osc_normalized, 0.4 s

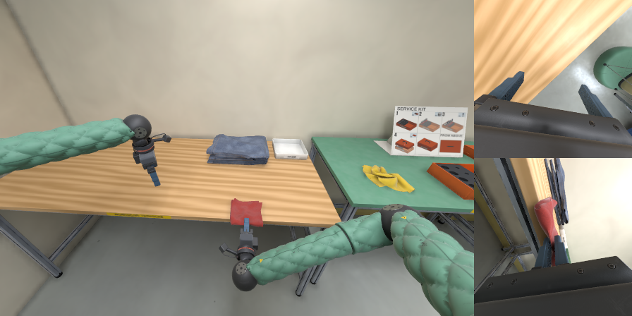R 641 -8 805, 100 -1 -3, 3 0 100, 9. L 707 369 1002, 9 0 -100, -87 -49 -8, 109. Base. Head 3 33. Camera 151 8 1455, 83 4 -55, 5 -100 0

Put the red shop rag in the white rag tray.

[0.015, -0.003, 0.122, 0.009, 0.135, 0.010, 0.84, 0.000, 0.000, 0.000, 0.000, 0.000, 0.000, -0.97, 0.000, 0.000, 0.000, 0.000, 0.000]
